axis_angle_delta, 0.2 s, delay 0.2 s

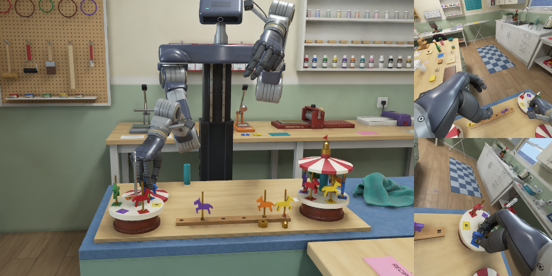R 645 -282 115, 9 2 -100, 81 -59 6, 3, tips 15 38 124, 24 56 125, 6 56 125, -10 42 56, -22 42 51. L 666 -5 434, 0 -50 -87, -100 0 0, 47, tips 15 -16 125, 24 -78 125, 7 -78 125, -10 -41 66, -21 -39 60. Base. Camera 1675 -220 470, -97 10 -21, 10 100 1

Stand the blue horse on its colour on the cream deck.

right position: 0.0 0.0 -0.1; rotation: -0.15 0.99 0.06 0.1; gripper: 0.8; thumb: 0.0 -0.3 0.0; index: 0.0 0.3 0.0; middle: 0.0 0.3 0.0; ring: 0.0 0.0 0.0; little: 0.1 -0.1 0.1
left position: 0.0 0.0 0.0; gripper: 4.7; thumb: 0.0 0.0 0.0; index: 0.0 0.0 0.0; middle: 0.0 0.0 0.0; ring: 0.0 0.0 0.0; little: 0.0 0.0 0.0
base: 0.0 0.0 0.0
